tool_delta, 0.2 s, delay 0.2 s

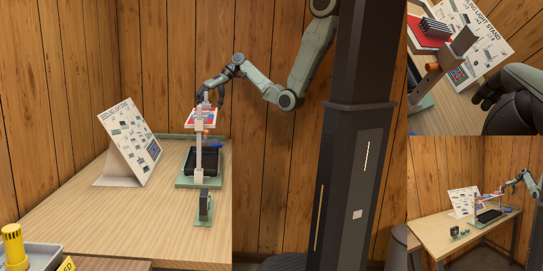R 37 273 1543, -15 99 5, -91 -12 -39, 74, tips 20 10 149, 27 103 150, 5 103 150, -17 103 146. Base. Camera 489, 0 27 96, 100 -1 0

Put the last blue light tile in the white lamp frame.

R514477595510509487500t500500500i500500500m500499501r500500500 B500500500
